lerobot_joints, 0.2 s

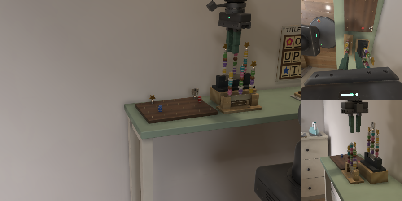R joints -19 16 85 0 79 96, 474 71 1051, 0 -1 -100, 98 22 -1, 20. Torso joints 387. Camera -578 574 1262, 93 -19 -33, -21 -98 -1
{"j1.pos": -18.8, "j2.pos": 16.3, "j3.pos": 85.0, "j4.pos": -0.4, "j5.pos": 79.0, "j6.pos": 96.1, "grip.pos": 18, "t1.pos": 387.1}

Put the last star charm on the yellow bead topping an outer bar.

{"j1.pos": -24.0, "j2.pos": 20.0, "j3.pos": 83.4, "j4.pos": -0.4, "j5.pos": 76.8, "j6.pos": 88.3, "grip.pos": 18, "t1.pos": 387.1}
